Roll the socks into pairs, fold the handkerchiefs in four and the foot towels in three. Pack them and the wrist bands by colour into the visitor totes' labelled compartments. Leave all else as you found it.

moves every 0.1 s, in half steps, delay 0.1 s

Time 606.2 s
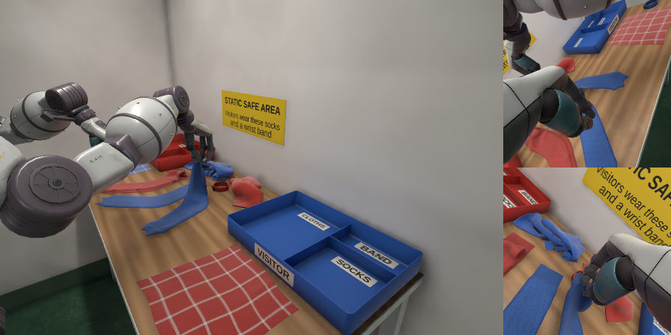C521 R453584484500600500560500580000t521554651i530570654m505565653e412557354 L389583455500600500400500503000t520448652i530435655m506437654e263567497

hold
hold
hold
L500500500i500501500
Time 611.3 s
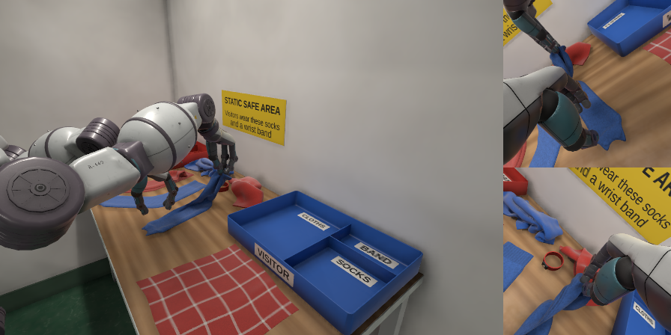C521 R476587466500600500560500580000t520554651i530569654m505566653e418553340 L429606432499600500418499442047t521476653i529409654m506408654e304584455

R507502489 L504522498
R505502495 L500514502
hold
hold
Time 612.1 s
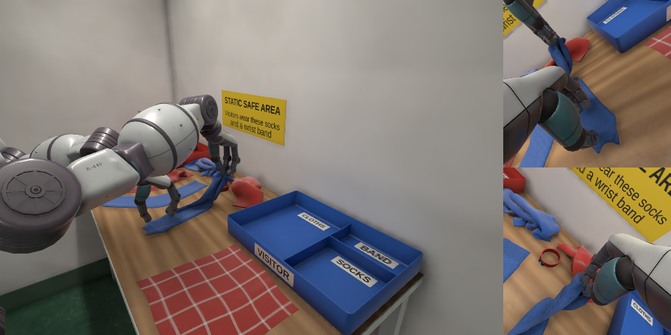C521 R477587464500600500560500580000t520554651i530569654m505566653e418553339 L430610432499600500419499441047t521476653i529409654m506408654e303585454

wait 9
L502510498
L502520498
L500526498e496500502
L500522498e496500503
L500514500
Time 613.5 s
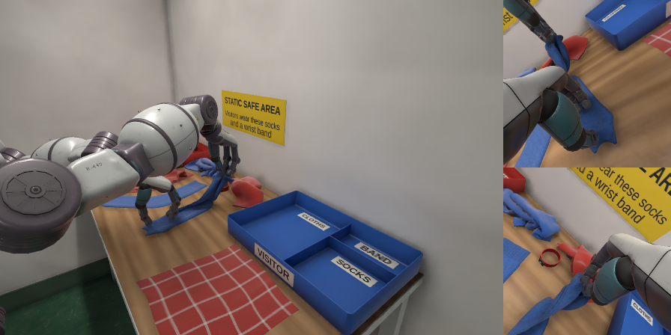C521 R477587464500600500560500580000t520554651i530569654m505566653e418553339 L430613432499600500419499441047t521476653i529409654m506408654e303585454

hold
hold
hold
hold
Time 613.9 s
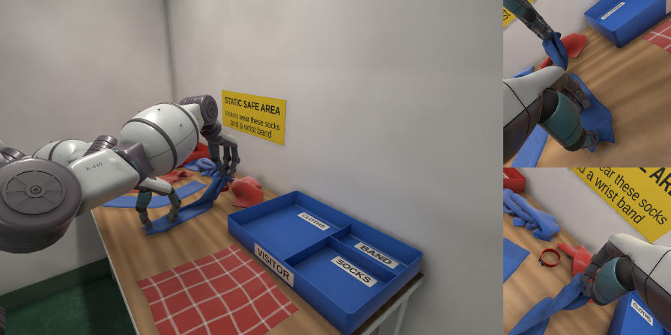C521 R477587464500600500560500580000t520554651i530569654m505566653e418553339 L430615431499600500419499441047t521476653i529409654m506408654e302585454

L500502500
L500504500
L500506500
L500506500
L500506500i501499501
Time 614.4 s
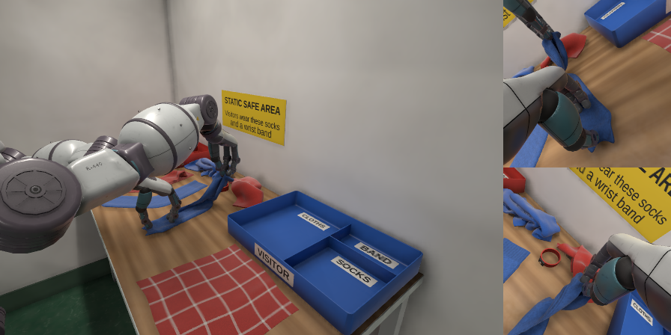C521 R477587464500600500560500580000t520554651i530569654m505566653e418553339 L431615432499600500419499441047t521476653i529409654m506409654e302585454

hold
hold
Lt500498500i500501500m500501500
Lt500495500i500504500m500504500
Li500505500
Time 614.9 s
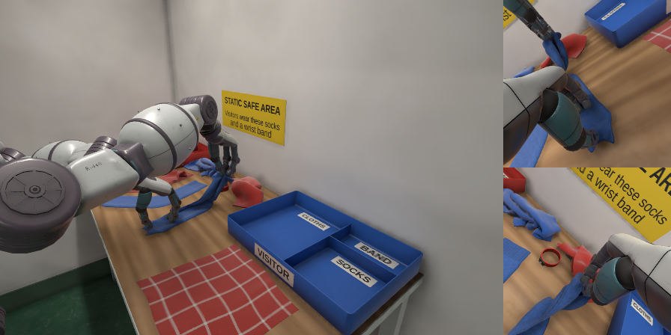C521 R477587464500600500560500580000t520554651i530569654m505566653e418553339 L431615432500600500419500441044t521474653i530410654m506410654e302585454

Lt500496500m500504500
Lt500496500i500505500m500504500
Lt500496500m500504500
Lt500496500i500504500m500504500
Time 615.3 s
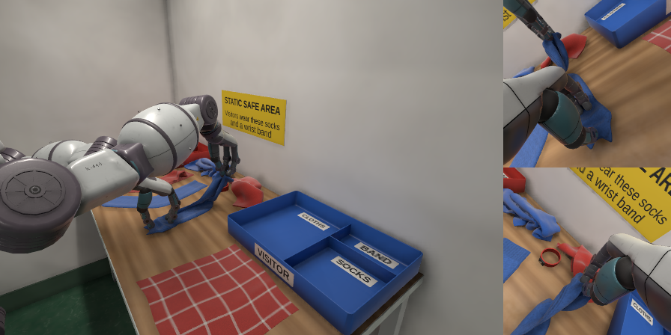C521 R477587464500600500560500580000t520554651i530569654m505566653e418553339 L431615432500600500419500441034t521469653i530415654m506415654e302585454

L500504500t500496500i500504500m500504500
Lt500496500i500504500m500504500
Lt500496500i500504500m500504500
L498506500t500496500i500504500m500504500
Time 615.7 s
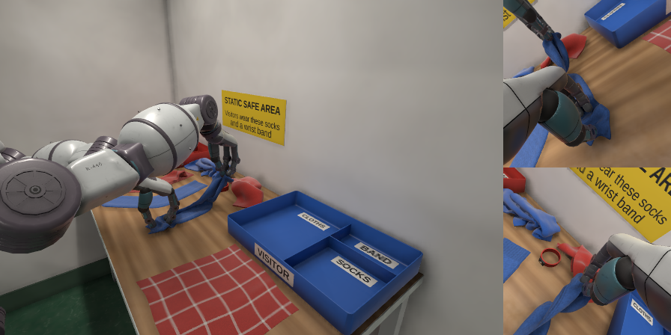C521 R477587464500600500560500580000t520554651i530569654m505566653e418553339 L431615432500600500419500441025t521465653i530420654m506420654e302585454

Lt500496500i500504500m500504500
Lt500496500i500504500m500504500
Lt500495500i500504500m500504500
Lt500495500i500504500m500504500
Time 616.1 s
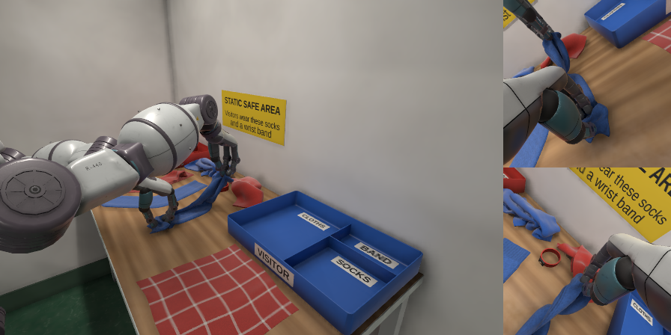C521 R477587464500600500560500580000t520554651i530569654m505566653e418553339 L431615431500600500419500441015t522460653i530424654m506425654e302585454

Lt500495500i500504500m500504500
Lt500495500i500504500m500504500
L500504500t500495499i500504500m500504500
Lt500495499i500504500m500504500
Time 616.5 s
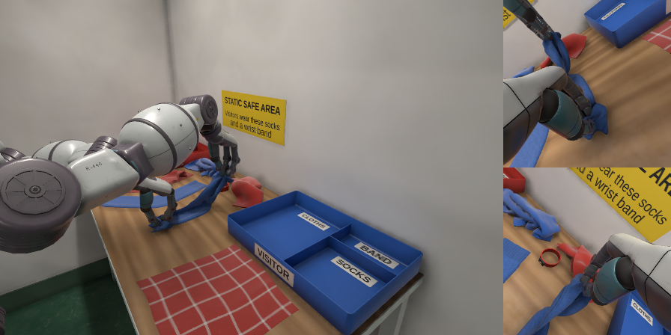C521 R477587464500600500560500580000t520554651i530569654m505566653e418553339 L431615431500600500419500441005t521455653i530429654m506430654e302585454

L500506500t500495500i500505500m500504500
Li500505500m500504500
Lt500495500i500506500m500505500
Lt500498499i500501499m500505500
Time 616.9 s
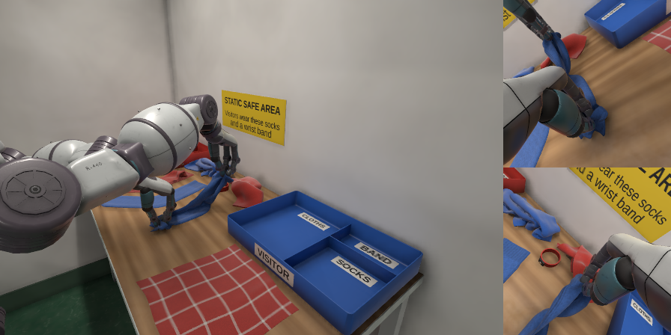C521 R477587464500600500560500580000t520554651i530569654m505566653e418553339 L431615432500600500419500441000t521453654i530432656m506434655e302585453

L498506500m500506500
Lt501488496i500508497m500502498
Lt503476492i499516495m500505496
Lt504466486i499523491m501508494
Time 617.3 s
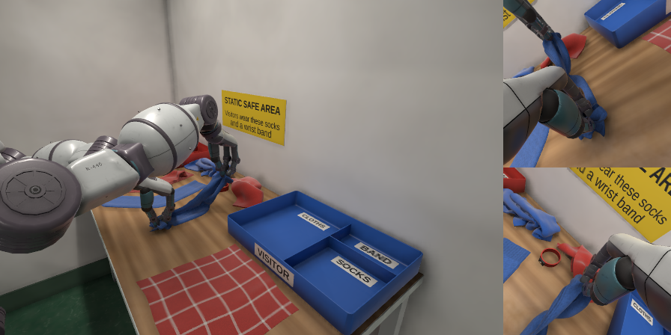C521 R477587464500600500560500580000t520554651i530569654m505566653e418553339 L431615431500600500419500441000t520453654i530434655m506436654e302585453

Lt505464485i499523490m501510495
hold
hold
hold
L500506500
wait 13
R496498503 L494492503500502500500
R489496507 L489476507500504500500
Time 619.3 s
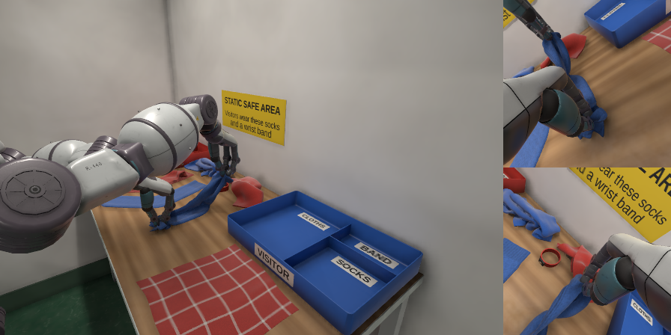C521 R477587464500600500560500580000t520554651i530569654m505566653e418553339 L431615431499600500419499441000t519452654i527434655m506435654e302585454

R485492510 L485458510500508500500
R480492512 L482446512500510500500
R478494513 L476444515500512500500
R478498515 L474450517500516500500
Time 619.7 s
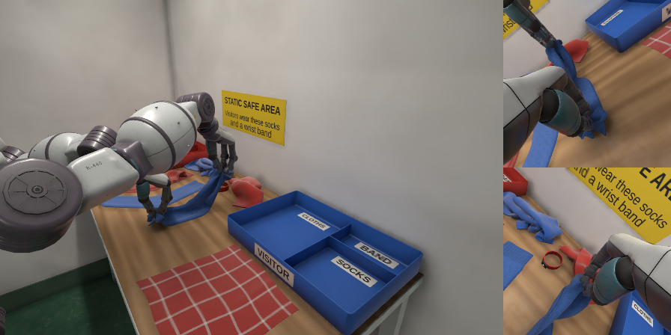C521 R474585466500600500560500580000t520554651i530569654m505566653e418553340 L427606434500600500416500446000t519452654i527434655m506435654e300584459

R478498517 L470456518500520500500e480488548
R477496519 L467464520500522502500e476486551
R477498519 L465468520500524502500e472486551
R478496517 L465468522500526502500e470484551
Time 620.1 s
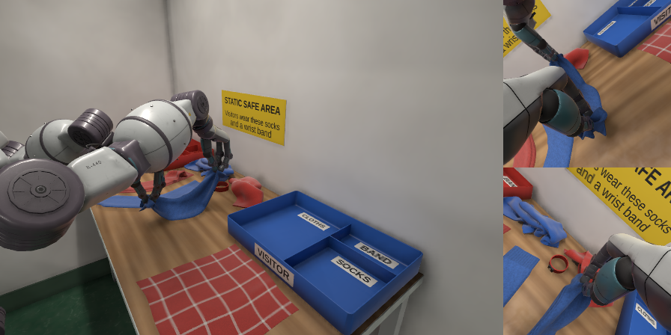C521 R469585470500600500560500580000t520554651i530569654m505566653e417554343 L421597437500600501409500459000t520452654i527433655m506435654e295581469

R478500515 L463470522498526502500e466482550
R478500517 L463472522498526500500e466480550
R479500520 L463472522498526500500
R477502519 L463474522498526502500
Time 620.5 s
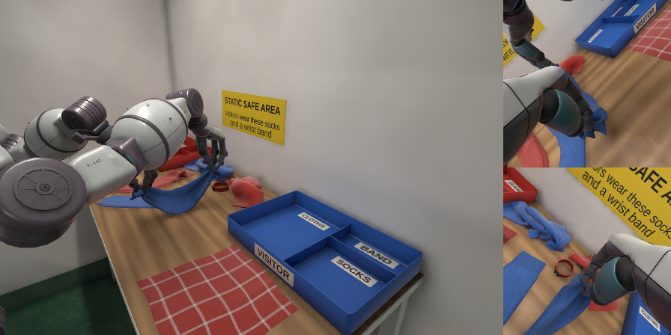C521 R465584474500600500560500580000t520554651i530569654m505566653e415555346 L413590442501600501403501477000t520452654i527433655m506436654e288577479

R479498520 L463472522498524502500
R479498520 L463474522500526502500
R480500518 L461480521500526500500
R478500517 L461486525498526500500
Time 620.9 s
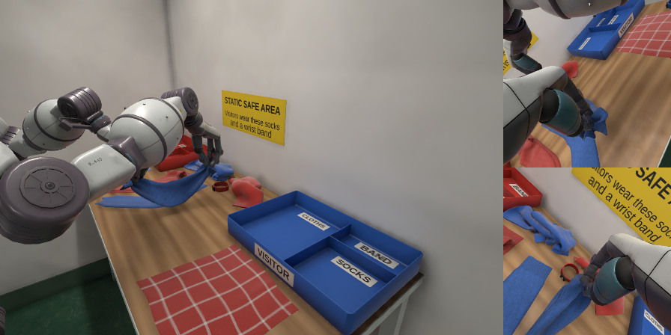C521 R460584478500600500560500580000t520554651i530569654m505566653e414556349 L405585446500600501400500495000t520452654i527433655m506436654e281572489

R477500519 L458494527498524502500
R477500519 L458500527498524502500
R482500518 L461502523498522502500
R484500514 L467502520498520500500
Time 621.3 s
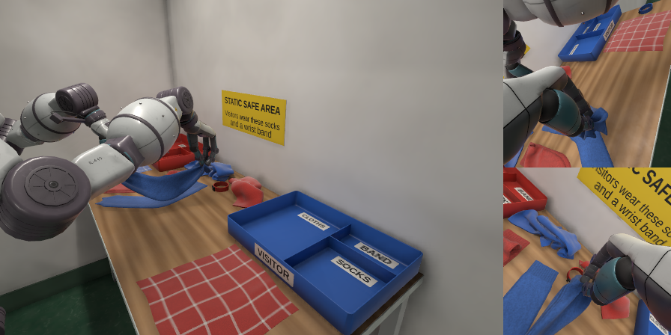C521 R456584482500600500560500580000t520554651i530569654m505566653e413557352 L397583451500600501401500513000t520452654i527433655m506436654e271567497

R487500510 L474502517500516500500
R491500507 L480502512500512502500
R496500503 L489500507
hold
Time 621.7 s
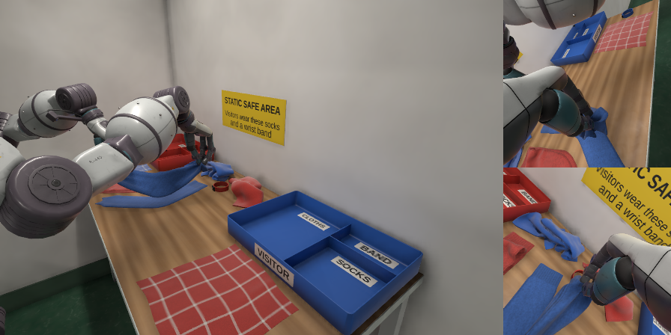C521 R453584484500600500560500580000t520554651i530569654m505566653e412557354 L392583454500600501403500524000t520452654i527433655m506436654e266563501

hold
hold
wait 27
R500500502 L500502500
R495506505 L497508506
